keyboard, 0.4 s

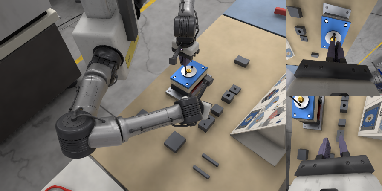R 90 788 517, 30 76 58, 89 0 -46, 26. L 59 775 732, 0 100 -1, -74 0 67, 4. Base. Camera 967, -12 80 59, 99 15 0

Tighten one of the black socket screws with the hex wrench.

L> f6 x4
